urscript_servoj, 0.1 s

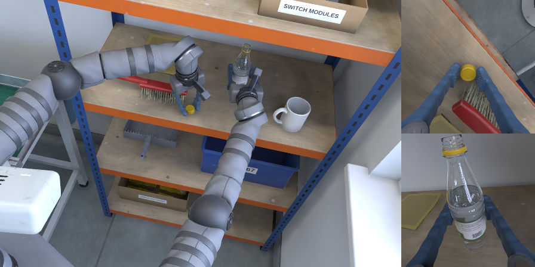R joints 69 -11 -18 25 -125 31 -60, 898 78 106, 77 60 -22, 62 -79 0, 51. L joints 88 19 -85 56 -127 102 68, 714 143 23, 12 -6 -99, -89 44 -14, 30. Camera 55 -291 940, 52 30 -80, 60 -79 10
servoj([1.2069, -0.1864, -0.3108, 0.4424, -2.1775, 0.5422, -1.0436]) # right
rq_move(149) # right
servoj([1.5331, 0.3309, -1.4804, 0.9687, -2.2201, 1.7799, 1.1952]) # left
rq_move(194) # left

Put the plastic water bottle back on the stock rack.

servoj([1.2090, -0.1910, -0.3053, 0.4236, -2.1633, 0.5310, -1.0619]) # right
rq_move(157) # right
servoj([1.5234, 0.3303, -1.4804, 0.9673, -2.2213, 1.7682, 1.1950]) # left
rq_move(213) # left
